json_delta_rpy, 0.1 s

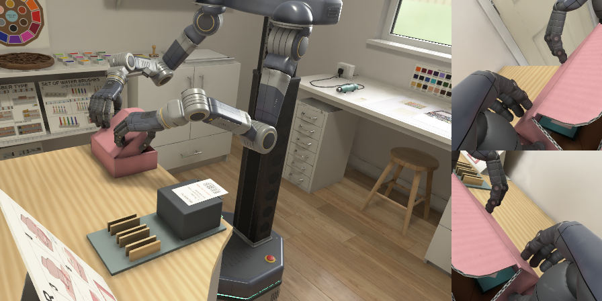R 543 -49 915, 15 34 -93, 75 58 33, 42, tips 15 19 125, 21 77 126, 4 75 125, -12 76 122, -28 77 109. L 543 105 915, 14 -35 -93, -74 59 -34, 42, tips 15 -19 124, 21 -77 125, 4 -75 126, -13 -75 122, -27 -77 109. Base. Camera 972 1014 1389, -59 -68 -43, -79 61 10

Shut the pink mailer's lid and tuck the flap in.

{"right": {"grip": 0.29}, "left": {"position": {"x": -2.2, "y": 2.1, "z": 8.9}, "rotation": {"roll": 0.6, "pitch": 0.6, "yaw": 0.5}, "grip": 0.52, "thumb": {"thumb_x": 0.1, "thumb_y": 7.0, "thumb_z": 0.1}, "index": {"index_x": 0.2, "index_y": -5.9, "index_z": 0.3}, "middle": {"middle_x": 0.0, "middle_y": -6.0, "middle_z": 0.0}, "ring": {"ring_x": 0.0, "ring_y": -6.0, "ring_z": 0.0}, "little": {"little_x": 0.0, "little_y": -4.9, "little_z": 0.5}}}
